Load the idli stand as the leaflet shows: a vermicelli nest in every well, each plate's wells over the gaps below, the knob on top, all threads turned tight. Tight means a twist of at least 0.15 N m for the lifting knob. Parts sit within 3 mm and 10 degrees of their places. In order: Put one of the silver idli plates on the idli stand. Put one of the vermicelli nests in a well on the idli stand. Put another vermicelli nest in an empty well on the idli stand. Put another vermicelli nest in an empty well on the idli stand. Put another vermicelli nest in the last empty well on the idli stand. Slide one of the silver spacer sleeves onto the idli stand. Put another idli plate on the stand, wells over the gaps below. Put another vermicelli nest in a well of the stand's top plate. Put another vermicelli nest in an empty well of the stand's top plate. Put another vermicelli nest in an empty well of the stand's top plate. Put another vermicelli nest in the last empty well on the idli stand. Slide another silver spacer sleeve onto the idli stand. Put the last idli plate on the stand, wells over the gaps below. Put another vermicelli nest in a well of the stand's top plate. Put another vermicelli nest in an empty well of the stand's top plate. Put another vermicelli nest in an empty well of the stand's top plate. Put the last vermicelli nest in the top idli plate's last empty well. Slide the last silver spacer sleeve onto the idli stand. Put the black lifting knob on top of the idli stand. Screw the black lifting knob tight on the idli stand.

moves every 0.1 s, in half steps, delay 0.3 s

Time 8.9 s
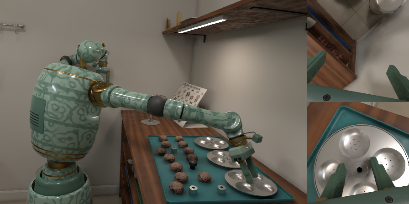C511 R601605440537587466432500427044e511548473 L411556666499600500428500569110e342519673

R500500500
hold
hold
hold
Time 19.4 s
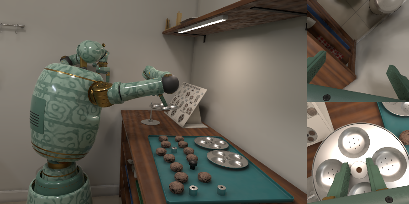C511 R525569588550587505511499401030e523529516 L411556666499600500428500569110e342519673

R484494531
R495496511500498500500
hold
hold
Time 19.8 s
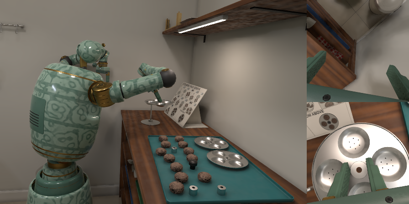C511 R517567602549587509519500402030e521524531 L411556666499600500428500569110e342518673

hold
hold
R490498518
R483496541
R473496567
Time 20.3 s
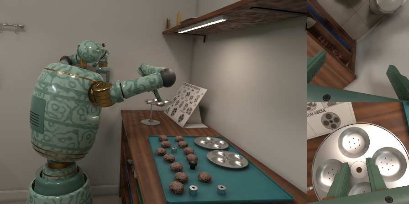C511 R517566603549587509519500402030e520524532 L411556666499600500428500569110e342519673

R466496584
R465496590502498499500
R466496586
R473502569
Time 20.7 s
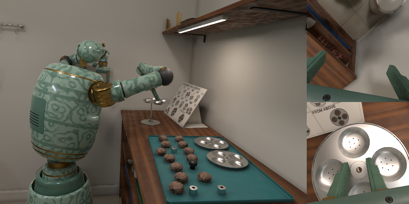C511 R513566613549587509519499402030e518523541 L411556666499600500428500569110e342518673

R480508544
R492506520
hold
R498496499
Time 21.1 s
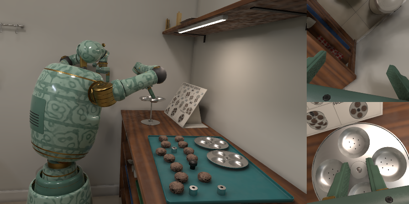C511 R507567630549587509520500402030e510523558 L411556666499600500428500569110e342518673

hold
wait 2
R499498498
hold
hold
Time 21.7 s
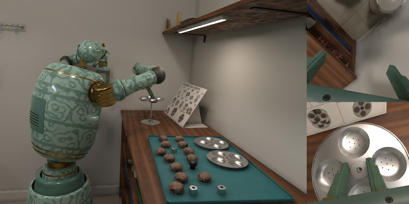C511 R506567631549587510520500402030e509523560 L411556666499600500428500569110e342519673

hold
R501502498
R501506496
R499508498e498494499
R499508498
R498506499
R499508498
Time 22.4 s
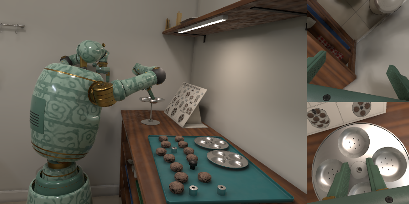C511 R507569631549587510520500402030e510524560 L411556666499600500428500569110e342519673

hold
hold
hold
R500518500
